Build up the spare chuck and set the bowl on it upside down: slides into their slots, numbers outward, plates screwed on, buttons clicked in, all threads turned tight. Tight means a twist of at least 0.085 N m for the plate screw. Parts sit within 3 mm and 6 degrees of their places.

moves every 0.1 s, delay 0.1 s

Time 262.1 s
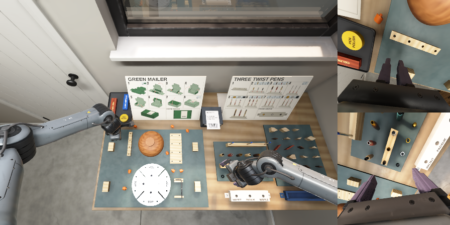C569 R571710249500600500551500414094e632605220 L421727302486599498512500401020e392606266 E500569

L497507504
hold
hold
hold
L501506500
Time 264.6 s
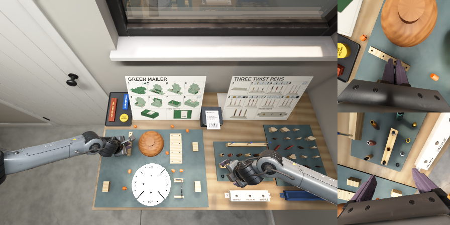C569 R571710249500600500551500414094e632604220 L444723279525594523531515406009e371608242 E500569

L545480454511492474500
L544480453510493473500
L544480454510493473500
L544479453510493473500
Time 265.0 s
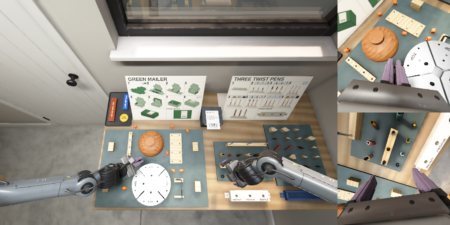C569 R571710249500600500551500414094e632604220 L464714259554574541548513413009e369615227 E500569

L542480454509494474500e518533474
L535484460507496477500
L528491469506497482500
L519508479504498488500
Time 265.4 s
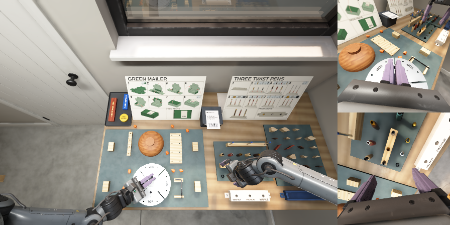C569 R571709248500600500551500414094e632604220 L480706241572545553558503419009e376627217 E500569

L512524487502499493500
L505526495501500497500
L501520498
L499511500500500500500
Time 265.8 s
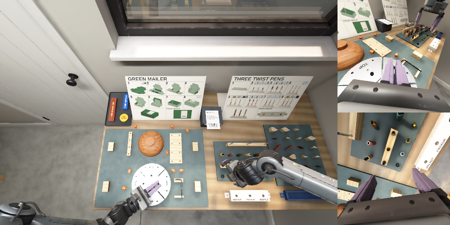C569 R571709248500600500551500414094e632604220 L485715236575537555559500420009e384635213 E500569

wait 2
L500500500
hold
L500501500
L500502500
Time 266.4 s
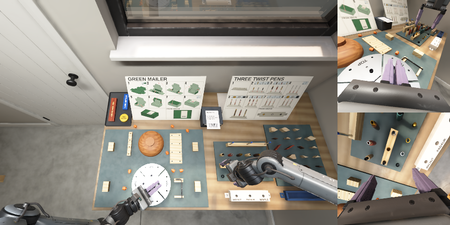C569 R571709248500600500551500414094e632604220 L485716236575537555559500420009e385635213 E500569

L500503500
L500503500
L500502500
L500502500
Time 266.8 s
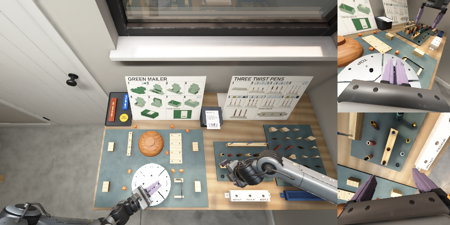C569 R571709248500600500551500414094e632604220 L485717236575536555559500420009e386636212 E500569

L500503500
L500504499
L500503499
L501502500
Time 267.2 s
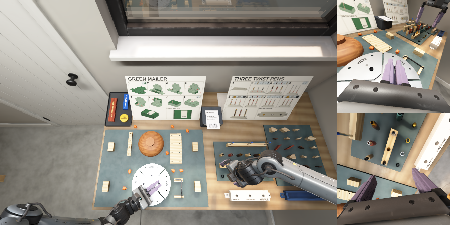C569 R571709248500600500551500414094e632604220 L484719236575537555559500420009e386636212 E500569

L500502501
hold
hold
hold
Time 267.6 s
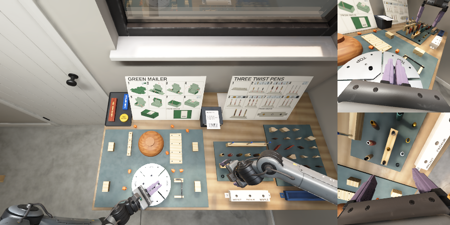C569 R571709248500600500551500414094e632604220 L485719236575536555559500419009e387637212 E500569

hold
L500500501500500501511
hold
hold
hold
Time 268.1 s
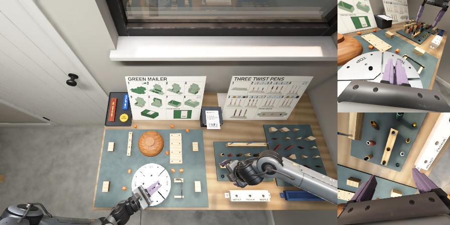C569 R571709248500600500551500414094e632604220 L485719236575537555559500419009e386636212 E500569

hold
hold
L501496499
L500489499
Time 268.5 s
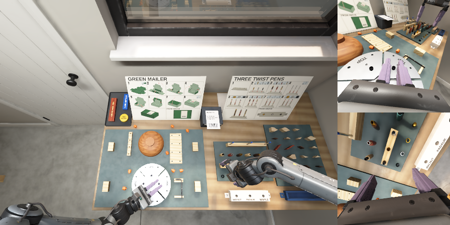C569 R571709248500600500551500414094e632604220 L485719237575537555559501419020e386636212 E500569

L500483500495498498500
L500480500488495495500
L500483501479490491500
L500492500471485487500e490491500
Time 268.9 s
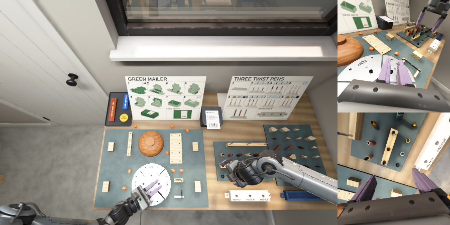C569 R571709249500600500551500414094e632604220 L485712236574540554563487424020e380632213 E500569

L501499500466482485500
L501501501464480485500
L500502500465479486500
L500503499465477486500
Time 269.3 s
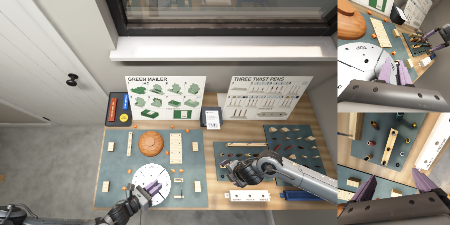C569 R571710249500600500551500414094e632604220 L485711237569552551572441463020e378630211 E500569

L500503499466475486500
L500502500467474487500
L500503500467474488500e499499498
L500502501468472488500
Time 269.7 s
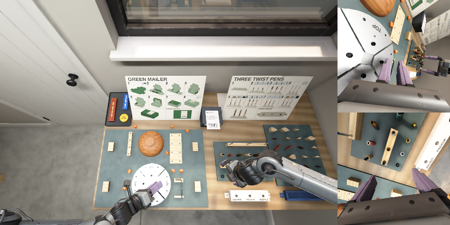C569 R571710248500600500551500414094e632604220 L485712236562563546560424525020e377629209 E500569

L500502501469471489500
L500503499470470490500
L500502500471468490500
L500502499472467491500
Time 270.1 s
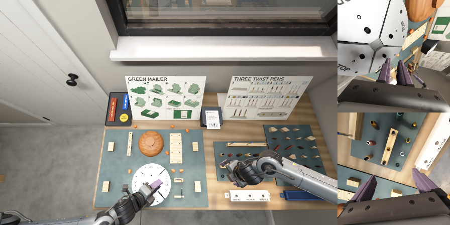C569 R571710249500600500551500414094e632604220 L485713237554574540524441577020e378630206 E500569

L500502500473467491500e504504496
L500502500474466492500
L499501500475464493500
L500501499475463494500
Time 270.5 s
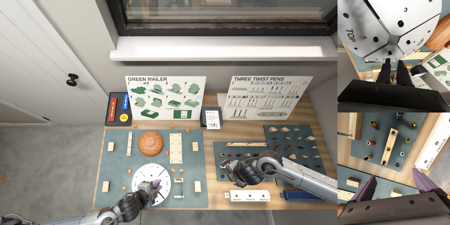C569 R571709249500600500551500414094e632604220 L485714237545583534473477593020e380632202 E500569

L500502500476463494500
L500502500478463495500
L499502499479461496500
L500501500480460497500
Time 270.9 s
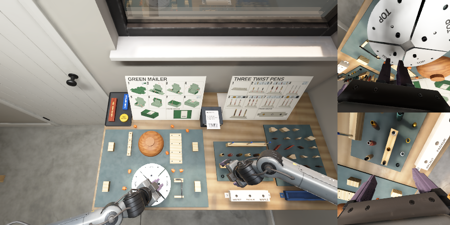C569 R571709249500600500551500414094e632604220 L484715236535590526425510565020e385635195 E500569

L500501500482460498500
L499501499483460499500
L499502499484459500500e528510473
L499502500485459501500
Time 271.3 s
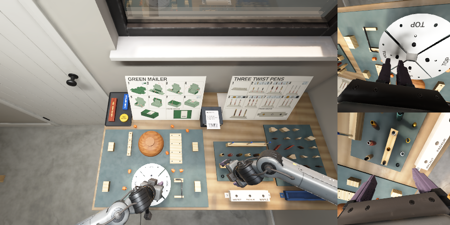C569 R571709248500600500551500414094e632604220 L484715236524595518403523506020e396640183 E500569

L500501500486458501500
L500501499487458502500
L499501500489458504500
L499500501490458505500
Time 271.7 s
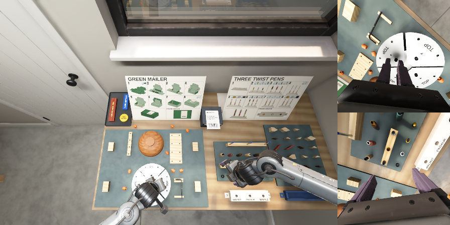C569 R571709248500600500551500414094e632604220 L484716236512599509420515442020e408644178 E500569

L499500500492460505500
L500501499494463505500
L498503500495472505500
L499505500497483503500
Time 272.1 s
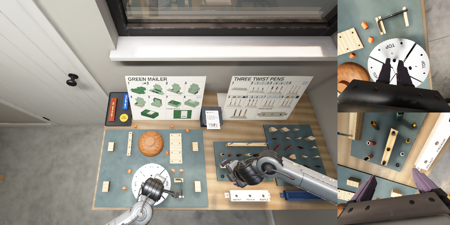C569 R571709249500600500551500414094e632604220 L483716236502600502466502406020e413647186 E500569

L500506499499492501500
hold
hold
hold
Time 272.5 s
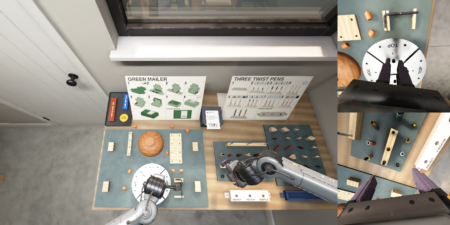C569 R571709248500600500551500414094e632604220 L483718235500600500476500403020e414648186 E500569

L501503500
L501506500
L501508500
L500508500e501499497
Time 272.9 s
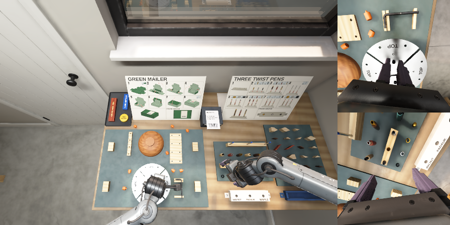C569 R571709248500600500551500414094e632604220 L484720235500600500476500403020e416648184 E500569

L500505499e498499500
Le499500501
L500500500500500500500
L500500500500500500480
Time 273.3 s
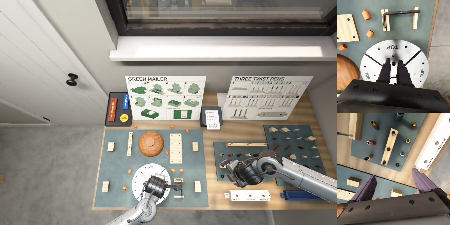C569 R571709248500600500551500414094e632604220 L484722235500600500476500403020e416648184 E500569

hold
hold
hold
hold
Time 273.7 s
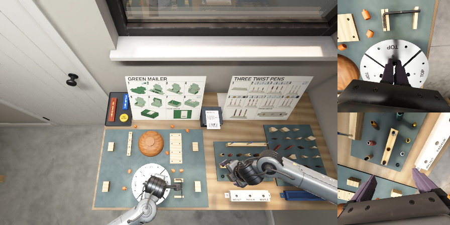C569 R571709249500600500551500414094e632604220 L484721235500600500476500403009e416647184 E500569

hold
L500500500500504500500
L500500500500523500500
L500500500500544500500
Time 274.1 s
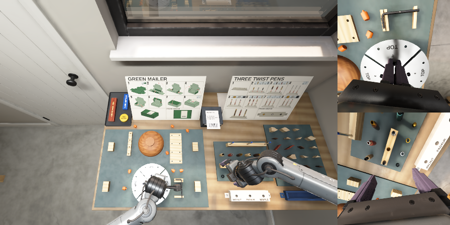C569 R571709248500600500551500414094e632604220 L484721235500600500462500408009e414647185 E500569

L500500501500553500500
L500500501500554500500
L500500501500554500500
L500500501501555500500
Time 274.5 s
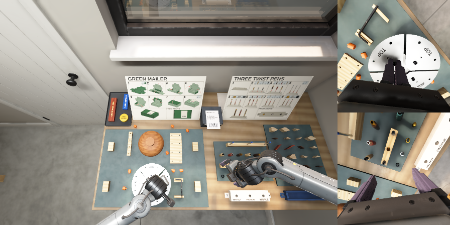C569 R571709248500600500551500414094e632604220 L484721235499600500406499465009e411647186 E500569

L500500501501555499500
L500500501500554499500
L501500501500554500500
L501500501500555500500
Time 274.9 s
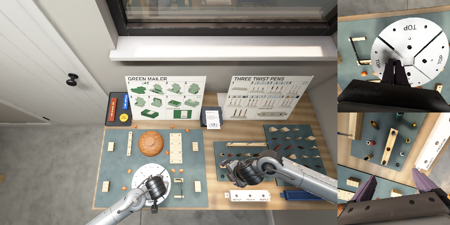C569 R571709248500600500551500414094e632604220 L484722235500600500411500546009e409646189 E500569

L500500501500555500500
L500500500500554500500
L500500501500554500500
L500500500500554500500e500502519
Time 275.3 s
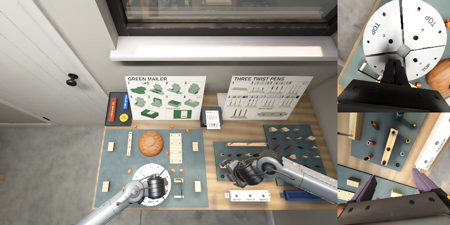C569 R571709248500600500551500414094e632604220 L484722235500600500474500597009e409647193 E500569

L500500500500555500500
L500501501500555500500
L501501500500554500500
L500500500500554500500
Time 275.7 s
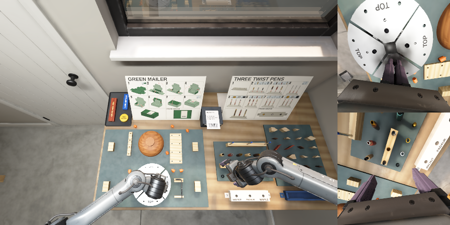C569 R571709248500600500551500414094e632604220 L483722235500600500555500584009e409648203 E500569

L500501500500554500500
L500501500500554500500
L500500500500554500500
L500500500500554500500
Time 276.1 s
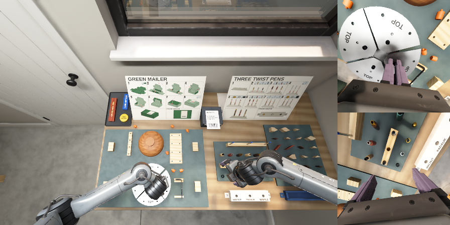C569 R571709249500600500551500414094e632604220 L483722235500600500599500516009e409646219 E500569

L500501500500554500500
L500500500500555500500
L500500500499555500500e501489530
L500501500500554500500
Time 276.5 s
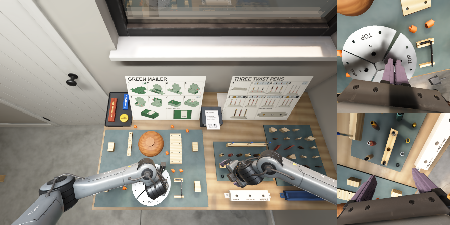C569 R571709249500600500551500414094e632604220 L483722235500600500578500437009e408642234 E500569

L500501500500554500500
L500501500500554500500
L500501500500554500500
L499501500500555500500e506488525
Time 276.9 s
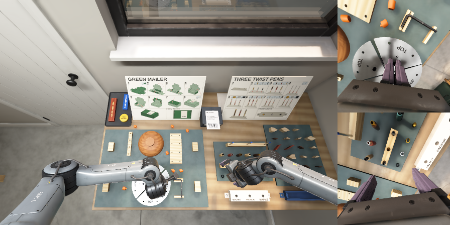C569 R571710248500600500551500414094e632605220 L483722235500600500506500400009e411636247 E500569

L499501500500555500500
L500501500500554500500
L500501500500552500500
L499501501500546500500
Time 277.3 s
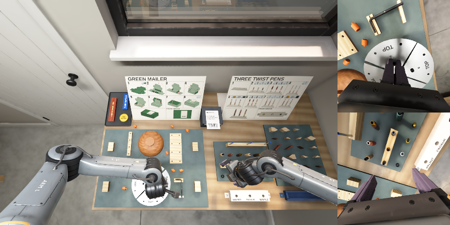C569 R571709249500600500551500414094e632604220 L483722235500600500431500427009e415629258 E500569

L499501501500528500500
L499501501500510500500
L500501500
hold
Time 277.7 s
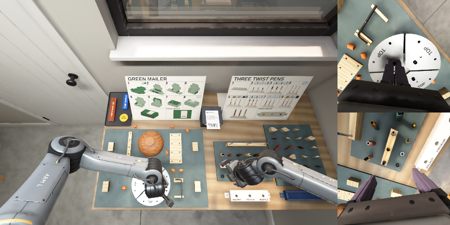C569 R571709248500600500551500414094e632604220 L483722235500600500415500448009e416627261 E500569

L500501500500499501512
hold
hold
hold
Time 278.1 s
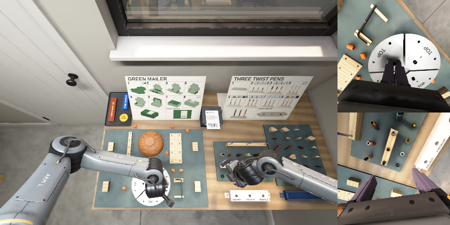C569 R571709249500600500551500414094e632604220 L483722235499600500415499448017e417627261 E500569

L501500500
hold
L501499500500496499500
L501500499500477500500e492509487
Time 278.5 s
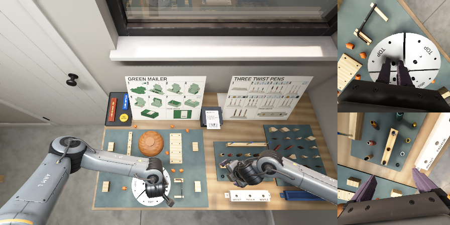C569 R571709249500600500551500414094e632604220 L483722236500600500416500445021e416627261 E500569

L501500499500456500500
L500500499500447500500
L499500501501445500500
L500500500501445500500
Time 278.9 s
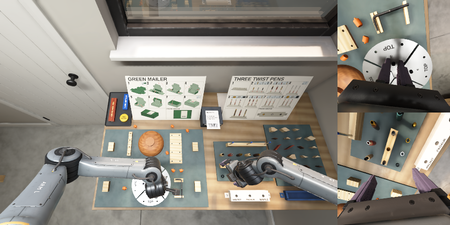C569 R571709249500600500551500414094e632604220 L483722236500600500475500403021e412633251 E500569

L500501499500445500500
L500501500500445500500
L500500500500446500500
L500500500500446500500e496514469
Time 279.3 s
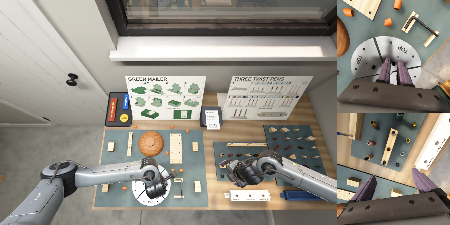C569 R571709248500600500551500414094e632604220 L483722235500600500555500416021e408639240 E500569

L500500500500445500500
L501500500500445500500
L501500501500445500500
L501500500500445501500
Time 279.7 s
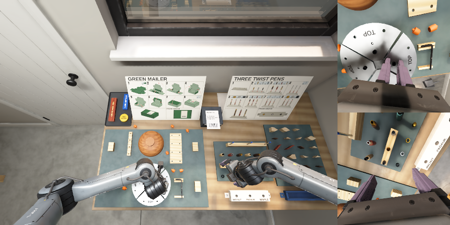C569 R571709249500600500551500414094e632604220 L483722235500600499599499485021e408644226 E500569

L500500499500446501500e503509461
L501500500501446500500
L500500500501446500500
L500499501500446500500
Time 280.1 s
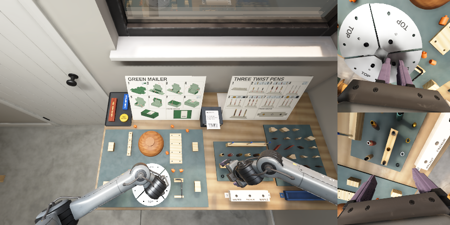C569 R571710249500600500551500414094e632605220 L483722235500600500578500563021e409648209 E500569

L500499500500445500500
L500500500500445500500
L500500500501446500500
L501499500501447500500
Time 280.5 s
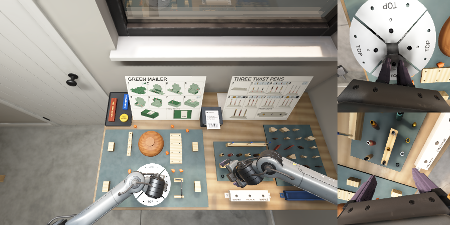C569 R571710249500600500551500414094e632604220 L483722235500600500505500600021e409648197 E500569

L500499501500446500500
L500500501500446500500
L501500500501446500500
L501500500501446500500
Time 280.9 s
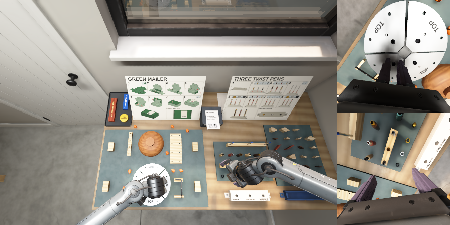C569 R571709249500600500551500414094e632604220 L483722235500600500430500571021e408647190 E500569

L500500500500446500500
L500500500500446500500
L500500500500445500500
L500499501500445500500
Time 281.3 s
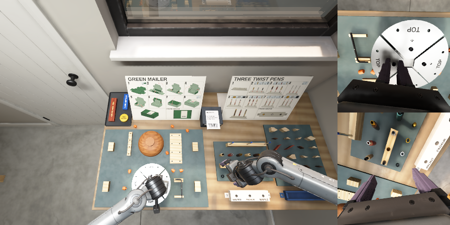C569 R571710249500600500551500414094e632604220 L483722235500600500400500495021e410646186 E500569

L500499500500446500500
L499500500500446501500
L499500500500446501500
L500500501501448500500
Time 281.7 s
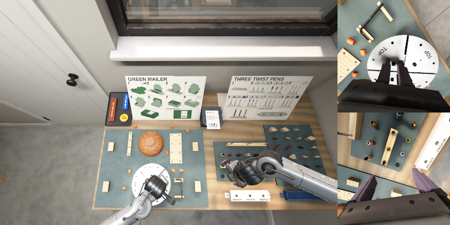C569 R571710249500600500551500414094e632604220 L483722235500600500436500423021e414647184 E500569

L500500500501454500500e507502499
L500500500500472500500
hold
L500500500500499501500
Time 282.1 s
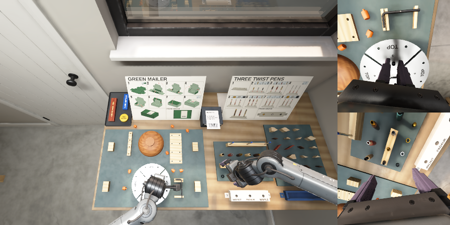C569 R571709249500600500551500414094e632604220 L483722235500600500476500403021e416647183 E500569

L500500500500500501479
hold
hold
hold
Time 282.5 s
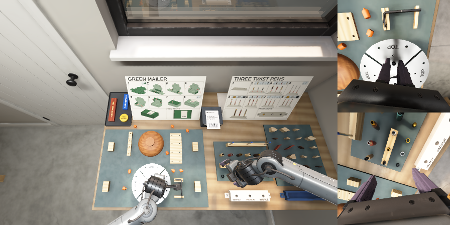C569 R571709248500600500551500414094e632604220 L483722235499600500476500403013e416648184 E500569

hold
hold
L500500500500504500500
L500500500500523499500
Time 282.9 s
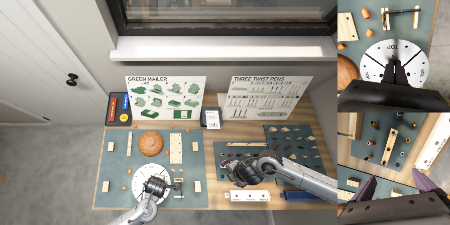C569 R571709249500600500551500414094e632604220 L483722235499600500474500403008e416648184 E500569

L500500500500544499500
L500500500500553500500
L500500500500555500500
L500500500500555500500
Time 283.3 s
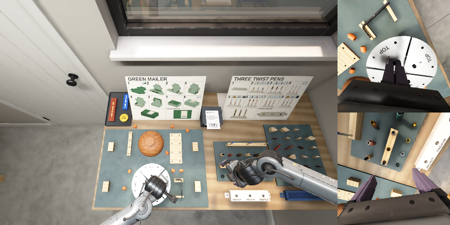C569 R571709249500600500551500414094e632604220 L483722235500600500415500447008e412647185 E500569

L500500500500554500500
L500500501500554500500
L500500501500554500500
L500500501500554499500
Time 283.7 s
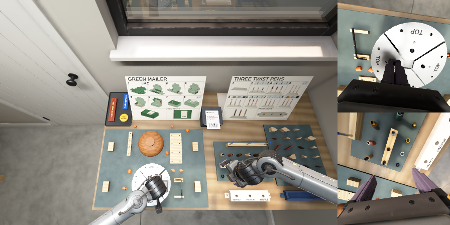C569 R571709248500600500551500414094e632604220 L483722235500600500404500527008e409646188 E500569

L500500500500555499500
L500500500500554500500
L500500500500554500500
L500500500500555500500e500502518
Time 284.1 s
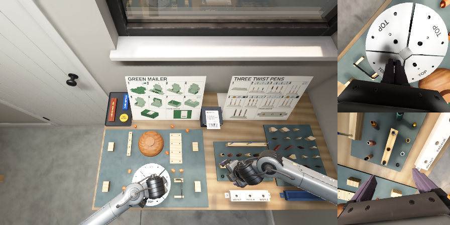C569 R571709248500600500551500414094e632604220 L483722235500600500455500589008e409647191 E500569

L500500500501555500500
L500500501500554500500
L500500500500554500500
L500500500500554500500
